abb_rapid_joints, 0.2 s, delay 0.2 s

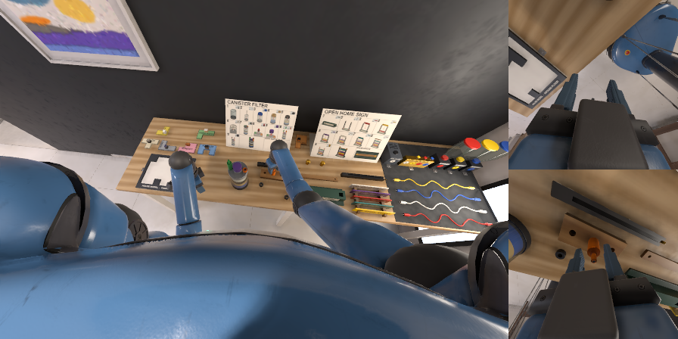R joints -20 27 51 0 -78 -15, 553 -48 76, 0 0 -100, 56 -83 0, 38. L joints 18 -8 120 0 -112 -69, 362 306 201, 0 0 -100, -78 -62 0, 56. Torso joints 791. Base. Camera 94 8 947, 46 6 -89, 13 -99 0
T_ROB_R: MoveAbsJ [-19.5,27.1,51.5,0.0,-78.4,-14.8], vmax, fine, tool0;
T_ROB_R: g_MoveTo 38.4;
T_ROB_L: MoveAbsJ [17.7,-7.7,119.6,0.1,-111.9,-69.3], vmax, fine, tool0;
T_ROB_L: g_MoveTo 55.7;
Set_torso [790.9];
Set_base [0.0,0.0,0.0];

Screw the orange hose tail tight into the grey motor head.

T_ROB_R: MoveAbsJ [-19.5,28.1,47.5,0.0,-75.5,-14.9], vmax, fine, tool0;
Set_base [0.0,0.1,0.0];
